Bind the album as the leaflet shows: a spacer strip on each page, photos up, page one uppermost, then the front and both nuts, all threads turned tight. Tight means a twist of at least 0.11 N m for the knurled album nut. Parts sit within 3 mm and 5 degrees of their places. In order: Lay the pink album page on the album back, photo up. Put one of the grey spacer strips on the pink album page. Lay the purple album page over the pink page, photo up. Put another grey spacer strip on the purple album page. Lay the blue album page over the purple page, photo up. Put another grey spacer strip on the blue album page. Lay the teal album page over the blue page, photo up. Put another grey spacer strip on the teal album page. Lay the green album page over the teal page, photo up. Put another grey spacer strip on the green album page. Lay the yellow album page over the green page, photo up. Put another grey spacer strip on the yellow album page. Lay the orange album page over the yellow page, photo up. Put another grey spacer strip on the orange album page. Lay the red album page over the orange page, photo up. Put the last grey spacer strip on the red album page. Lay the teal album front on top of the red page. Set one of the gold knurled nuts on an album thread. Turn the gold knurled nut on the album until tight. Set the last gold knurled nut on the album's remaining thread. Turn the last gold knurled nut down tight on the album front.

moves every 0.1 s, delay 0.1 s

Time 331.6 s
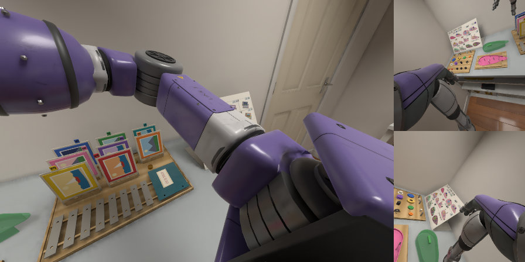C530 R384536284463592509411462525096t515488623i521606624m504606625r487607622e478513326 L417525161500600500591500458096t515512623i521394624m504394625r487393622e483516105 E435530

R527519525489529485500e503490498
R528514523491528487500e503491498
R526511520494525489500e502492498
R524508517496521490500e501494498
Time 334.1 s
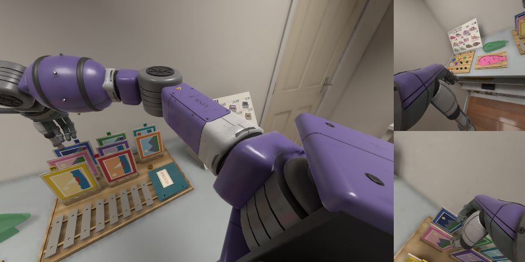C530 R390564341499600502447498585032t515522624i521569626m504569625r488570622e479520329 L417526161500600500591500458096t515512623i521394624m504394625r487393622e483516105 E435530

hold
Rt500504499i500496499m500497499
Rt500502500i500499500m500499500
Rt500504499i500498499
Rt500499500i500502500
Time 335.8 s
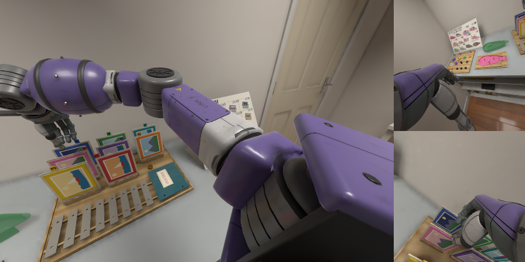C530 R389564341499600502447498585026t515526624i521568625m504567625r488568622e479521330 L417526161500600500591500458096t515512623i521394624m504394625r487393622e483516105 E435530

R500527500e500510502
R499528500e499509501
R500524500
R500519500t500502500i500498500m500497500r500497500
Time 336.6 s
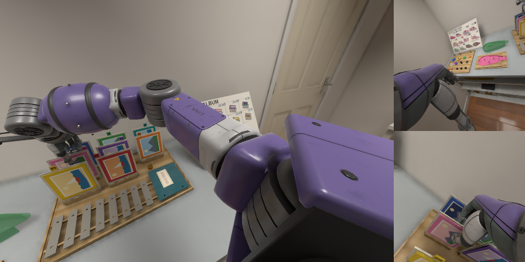C530 R389580341499600502447498585019t515530624i521564625m504563625r488564622e478527330 L417525161500600500591500458096t515512623i521394624m504394625r487393622e483516105 E435530

Rt500503500i500496500m500495500r500495500
Rt500503500i500496500m500495500r500495500
Rt500503500i500496500m500495500r500495500
Rt500503500i500496500m500494499r500495500
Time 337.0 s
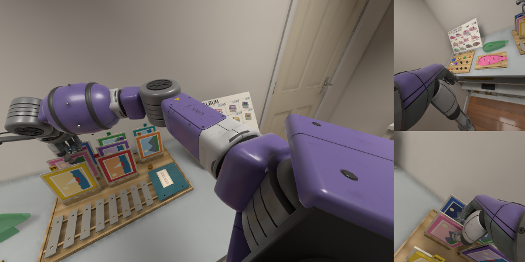C530 R389580341499600502447498585010t515533624i521560625m504557626r488558622e478527331 L417525161500600500591500458096t515512623i521394624m504394625r487393622e483516105 E435530

Rt500504500i500495500m500499499r500495500
Ri500495500r500499500
Rt499504500i500495500
Rt500503499i500499499m500498499r500497499
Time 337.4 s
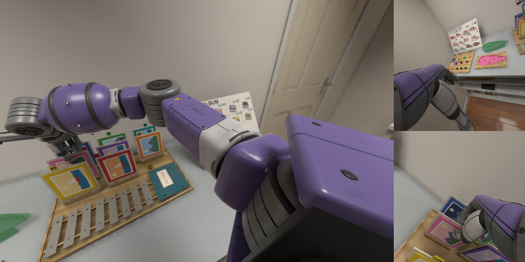C530 R389580341499600502447498585004t516536624i521555626m504555625r487554623e478527330 L417525161500600500591500458096t515512623i521394624m504394625r487393622e483516105 E435530

Rt501509497i500495498m500496499r500496498
Rt502514494i499492496m500494498
Rt502515494i499491496r501495498
Rt501515494i499491496m501494498r501496498
hold
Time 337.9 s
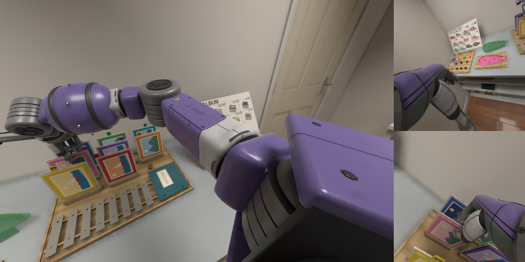C530 R389580341499600502447498585000t515538624i521553625m504553625r487553622e478527330 L417525161500600500591500458096t515512623i521394624m504394625r487393622e483516105 E435530

hold
R500489499
R500477499
R502463497
R504455495e503477497
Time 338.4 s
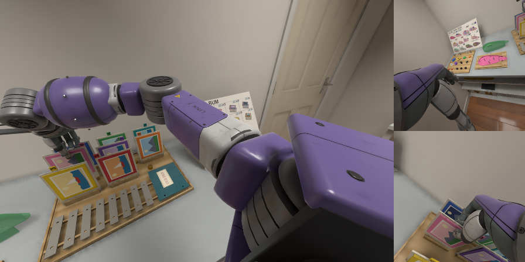C530 R389573340499600502447498585000t516538624i521553625m505553625r487552621e478525330 L417525161500600500591500458096t515512623i521394624m504394625r487393622e483516105 E435530

R505446493r501500500
R506439491
R509436491
R515439491498502500500e507472493
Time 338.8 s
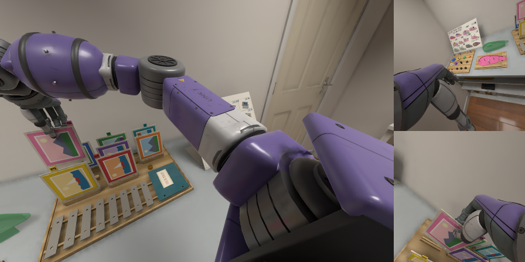C530 R392549337498600502447498585000t516538623i521554625m505552625r488552621e480515329 L417526161500600500591500458096t515512623i521394624m504394625r487393622e483516105 E435530

R531449493495505502500e521476504
R548464497492507502500e536485516
R559486502489510503500e548500526
R565504504487511504500e556512530
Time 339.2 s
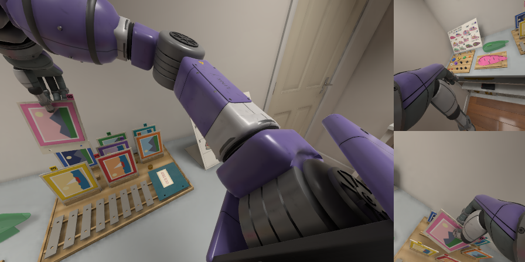C530 R408530334495600494454503589000t516538623i521554625m505553625r488552621e489505331 L417526161500600500591500458096t515512623i521394624m504394625r487393622e483516105 E435530

R565515506486511503500e558519527
R565519506486512503500r499500500e560523522
R564520506487512503500e561525516
R565520506487512503500
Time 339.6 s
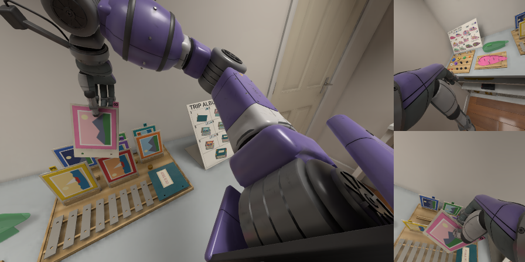C530 R435536336486596476469519593000t516538623i521554625m505553625r488552621e514512342 L417525161500600500591500458096t515512623i521394624m504394625r487393622e483516105 E435530

R565520506486511503500
R566520507486511503500
R566520507486512503500
R565521507486512503500i499490496r500499500
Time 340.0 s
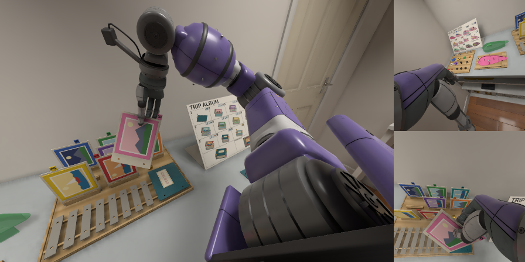C530 R463544338475589462483535592000t516538623i521554625m505553625r487552621e542526344 L417525161500600500591500458096t515512623i521394624m504394625r487393622e483516105 E435530

R566522509486512504500
R566522510486512504500e563531464
R566521510486512503500e559522457
R565520510487512503500t501515495m500495497r500498499e554511451
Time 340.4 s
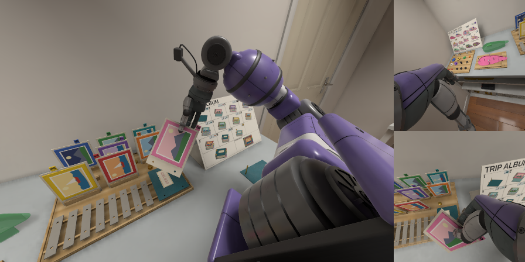C530 R491552342461578450497553585000t516538623i520554625m505553625r487552621e569541333 L417525161500600500591500458096t515512623i521394624m504394625r487393622e483516105 E435530

R564520511487511503500e548503448
R565521512486512504500e539501450
R564521513487512504500e527506457
R564520513487512504500e517509467
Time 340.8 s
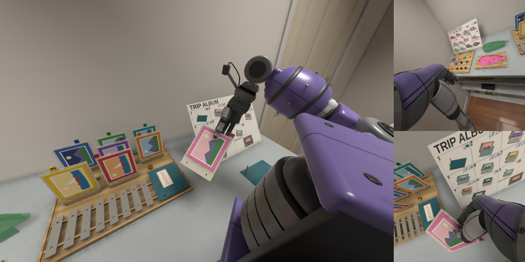C530 R518560346447564444507569572000t516538624i520554625m504552625r487551621e590544311 L417525161500600500591500458096t515512623i521394624m504394625r487393622e483516105 E435530

R562521513487512503500e514499472
R561521514487512503500e510494480
R562521514487512504500e507486487
R562521514486512504500e504482494
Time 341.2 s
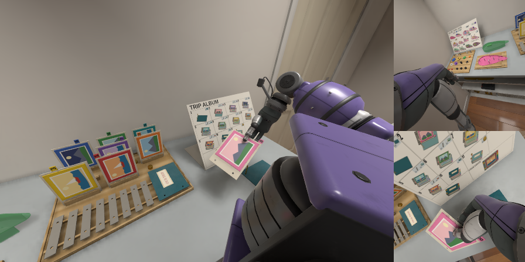C530 R545569352433548443514583554000t516538624i520554625m504552625r487551621e597545298 L417526161500600500591500458096t515512623i521394624m504394625r487393622e483516105 E435530

R562521513487512503500e500478505
R560522513487511503500e494479515
R555526513488511503500e489488526
R544529511491509502500e486503530
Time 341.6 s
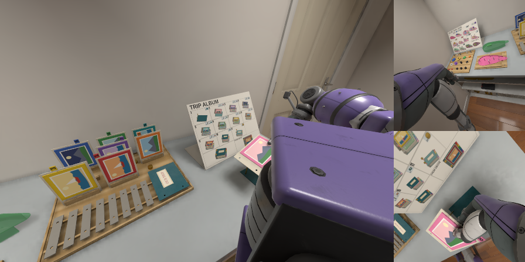C530 R572578358421532448516593533000t516538624i520554625m504552625r487550621e597537299 L417525161500600500591500458096t515512623i521394624m504394625r487393622e483516105 E435530

R525528506495505501500e489511523
R509524503
R501514501
hold
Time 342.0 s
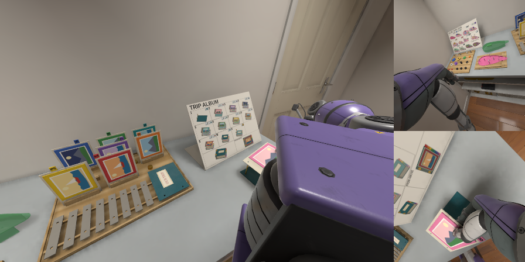C530 R582589361417527451516595526000t516538624i520554625m504552625r487550621e592540308 L417526161500600500591500458096t515512623i521394624m504394625r487393622e483516105 E435530

R499501500500500499500t500515494m500496498r501500500
hold
hold
R501501502
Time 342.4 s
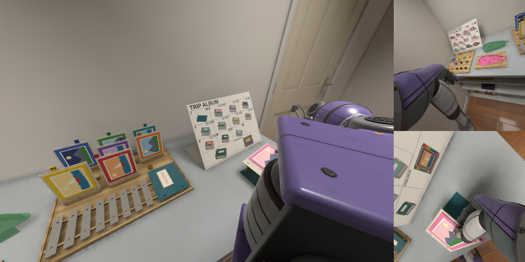C530 R581590361417527451516595526000t516538624i520554625m504552625r488551621e592541308 L417526161500600500591500458096t515512623i521394624m504394625r487393622e483516105 E435530

R501504503
R501505503501500500500
R502505502
R501504501
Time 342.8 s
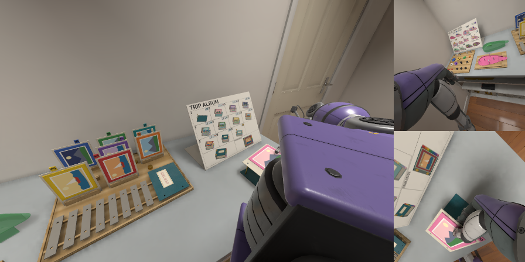C530 R582591362417528452517595526000t516538624i520554625m504552625r488551621e591541310 L417526161500600500591500458096t515512623i521394624m504394625r487393622e483516105 E435530

R500504500
R500504500
R500504500
R500504500
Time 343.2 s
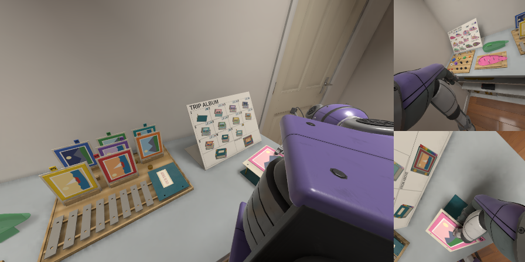C530 R582593362417528452516595527000t516538624i520554625m504552625r488551621e591542310 L417526161500600500591500458096t515512623i521394624m504394625r487393622e483516105 E435530

R500504500
R500505500
R499505500
hold
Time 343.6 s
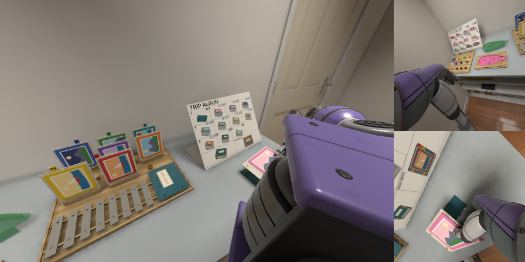C530 R582595362417528452517595526000t516538624i520554625m504552625r488551621e590544311 L417526161500600500591500458096t515512623i521394624m504394625r487393622e483516105 E435530

R500501500
hold
hold
R499499501495502494500t499511496i500492497m500497499r500501500
R498499501490504488500t500504499i500497499m500499500r500501500
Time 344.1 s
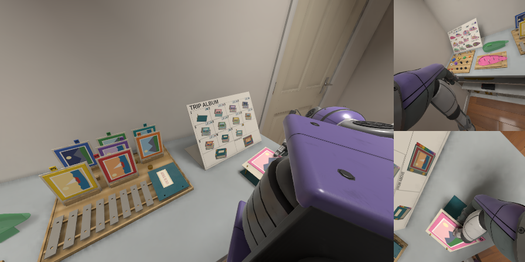C530 R582595362417528452517595527000t516538624i520554625m504552625r488551621e590544311 L417526161500600500591500458096t515512623i521394624m504394625r487393622e483516105 E435530

R497500501495503487500t500499500i500501500m500501500
R498500500503501489500t500499500i500501500r500501500
R499499498507500487500t500498500i500502500m500502500r500502500
R498500498509500485500t500498500i500502500m500502500r500503500
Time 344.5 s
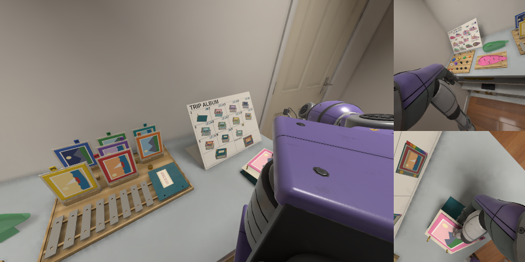C530 R581596362421540453534592520003t516536624i520556625m504554625r488552621e592538309 L417526161500600500591500458096t515512623i521394624m504394625r487393622e483516105 E435530

R498504499510500483500t500495500i500506500m500507500r500507500
R498509499510500483500t500489500i500511500m500513500r500509500
R497516498511500482500t499484500i500516500m500517500r500513500
R496520498511501482500t499488500m500513500r500511501
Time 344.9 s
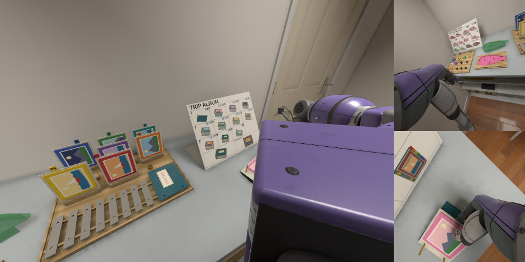C530 R581599362434564460555577532016t516531624i520562625m504561625r488559621e597531299 L417526161500600500591500458096t515512623i521394624m504394625r487393622e483516105 E435530

R500518500511500483500r499512501
R506514503510500483500
R511509506510500484500
R513506508509500485500i501500500r500501500
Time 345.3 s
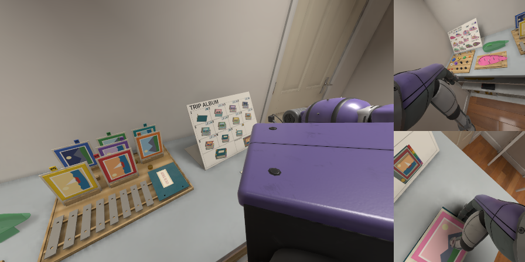C530 R582607363454584472573553543040t515519624i520574625m504574625r487574622e598525295 L417526161500600500591500458096t515512623i521394624m504394625r487393622e483516105 E435530

R513503508509500485500
R511499507508500486500
R508490505507500488500
R505484503507500490500
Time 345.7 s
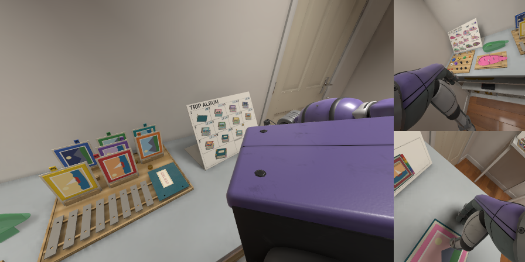C530 R588609366474595484582530549040t515519624i521574625m504574625r487575622e597520296 L417526161500600500591500458096t515512623i521394624m504394625r487393622e483516105 E435530

R502488501504500494500
hold
hold
hold
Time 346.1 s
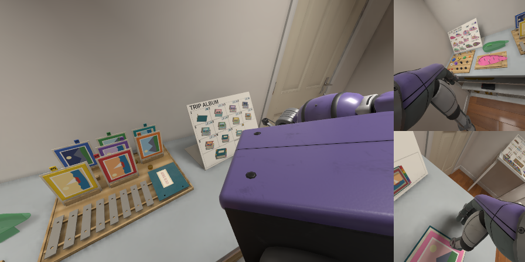C530 R590604367484598490584519550040t515519624i521574625m504574625r487575622e596516295 L417526161500600500591500458096t515512623i521394624m504394625r487393622e483516105 E435530

R500489500e501498495
R500476500e500491492
R500465499e499486490
R500460500e498484489
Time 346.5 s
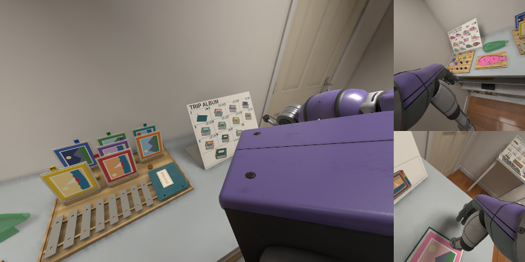C530 R590599367484598490584519550040t515519624i521574625m504574625r487575622e596514293 L417525161500600500591500458096t515512623i521394624m504394625r487393622e483516105 E435530

R500469500e498488492
R500482500e494482498
R500488500e477456509
R500491501e469450514
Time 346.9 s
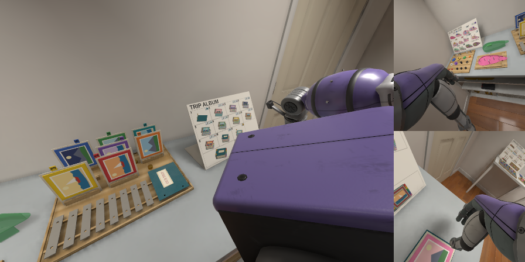C530 R590586367484598490584519551040t515519624i521574625m504574625r487575622e595508290 L417525161500600500591500458096t515512623i521394624m504394625r487393622e483516105 E435530

Re480473509
R500499500
hold
hold
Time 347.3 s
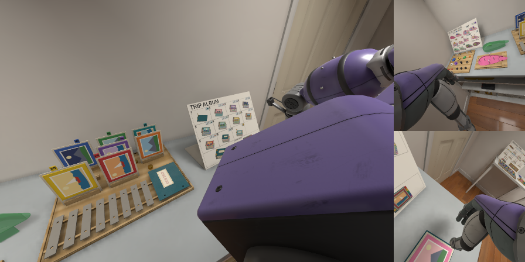C530 R590584367484598490584519550040t515519624i521574625m504574625r487575622e586494294 L417525161500600500591500458096t515512623i521394624m504394625r487393622e483516105 E435530

R499500500
R496501500499498501500
R489502499497495502500
R481503498495491503500e504506502
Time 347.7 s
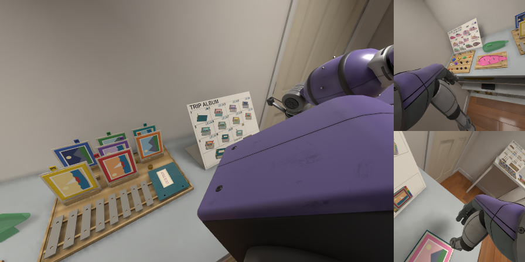C530 R589584367483598490584520551040t515519624i521574625m504574625r487575622e586495294 L417525161500600500591500458096t515512623i521394624m504394625r487393622e483516105 E435530

R474504497493486505500e506510501
R467504496492482507500e507512502
R460502493491478508500e507514503
R454499491490474510500e507516504
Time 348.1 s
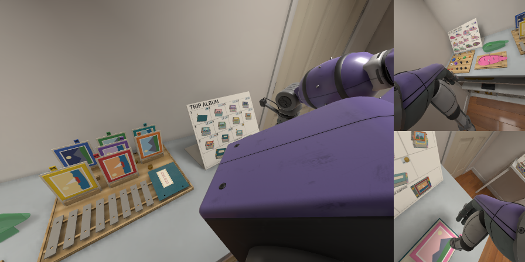C530 R578585366480595477571531564040t515519624i521574625m504574625r487575622e588498295 L417525161500600500591500458096t515512623i521394624m504394625r487393622e483516105 E435530

R451496489491470511500e507518505
R448491486492465512500e507519505
R447485483493460514500e507521506
R448480480494456515500e506522507
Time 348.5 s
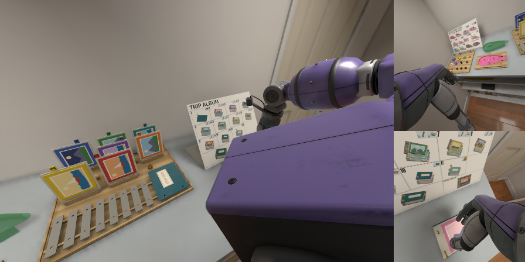C530 R557583360481588455531548582040t515519624i521574625m504574625r487575622e591505297 L417525161500600500591500458096t515512623i521394624m504394625r487393622e483516105 E435530

R451475477497454516500e505523507
R456472475500453517500
R461469473502451517500
R467467473505451517500
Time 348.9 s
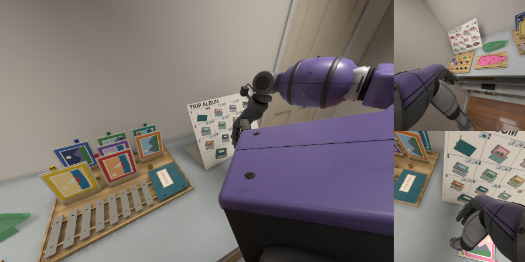C530 R537572349498583444462551577040t515519624i521574625m504574625r487575622e594514299 L417525161500600500591500458096t515512623i521394624m504394625r487393622e483516105 E435530

R473467473508451518500
R480468474510453518500
R485469475511454517500
R489472477512457516500e498515509
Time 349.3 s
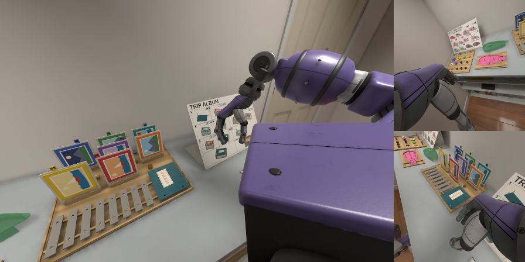C530 R525559338513591459409527532040t515519624i521574625m504574625r487575622e594524303 L417525161500600500591500458096t515512623i521394624m504394625r487393622e483516105 E435530

R493476479512461516500e498511506
R496480481511466514500
R498482484511470512500
R499485487510475510500
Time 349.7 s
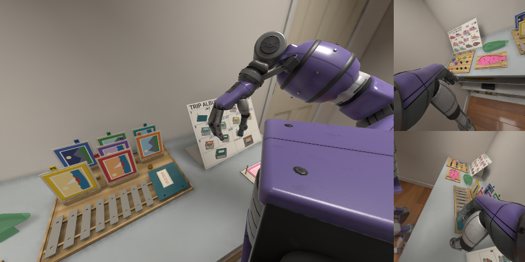C530 R522548330508598484403504478040t515519624i521574625m504574625r487575622e594530306 L417525161500600500591500458096t515512623i521394624m504394625r487393622e483516105 E435530

R499490490507481507500e499504503
R500494493504488505500
R500496496502493503500
R500498499501497501500
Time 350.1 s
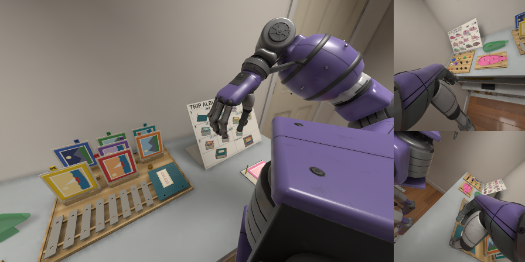C530 R521543326498600497414497450040t515519624i521574625m504574625r487575622e593533307 L417525161500600500591500458096t515512623i521394624m504394625r487393622e483516105 E435530

hold
hold
hold
R499497500500507500500t500505500i500495500m500495500r500495500
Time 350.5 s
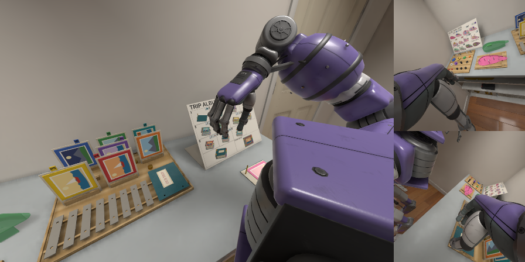C530 R521543326497600498415497447040t515519624i521574625m504574625r487575622e593533308 L417525161500600500591500458096t515512623i521394624m504394625r487393622e483516105 E435530

R495495500500514500500
R482499499500521499500
R467505498500526499500t500502500m500499500r500498500
R453512497500529500500t501507499i499496499m500498499
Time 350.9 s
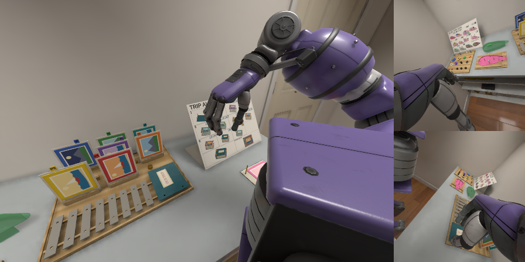C530 R516542326498600499405498469031t515524624i521569625m504569625r487570622e594531305 L417525161500600500591500458096t515512623i521394624m504394625r487393622e483516105 E435530

R443518497500532500500t500499500i500499500m500499500
R440519497500532500500t500505499i500497499m500498499
R441519497501531500500t499498501i500502501m500501501e471465530
R447518496501527501500
